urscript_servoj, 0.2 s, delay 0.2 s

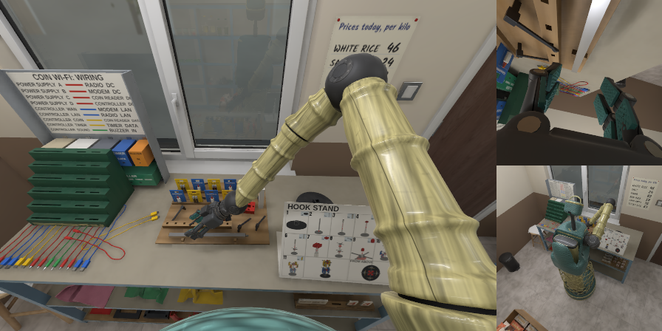R joints 116 2 36 116 113 -17 -10, 551 227 112, -2 76 -65, -100 -1 1, 64. Torso joints 658. Base. Camera 136 1 773, 78 1 -63, 1 -100 0
servoj([2.0205, 0.0371, 0.6314, 2.0305, 1.9649, -0.2956, -0.1733])
rq_move(109)
set_torso([0.658])
set_base([0.000, 0.000, 0.0000])

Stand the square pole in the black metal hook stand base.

servoj([1.9764, -0.0218, 0.6044, 1.9841, 2.0031, -0.3368, -0.2041])
rq_move(178)
set_base([0.000, 0.000, -0.0001])
